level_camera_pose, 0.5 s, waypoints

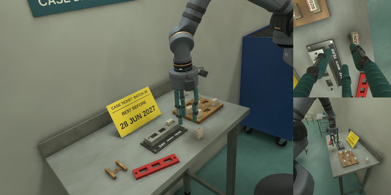R 90 442 699, -1 100 0, 93 1 -37, 48. Base. Camera 529, -6 43 90, 99 15 0
R522611425499600500593501463048 B500500500

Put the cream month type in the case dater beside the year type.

R533615419500600501592500460048
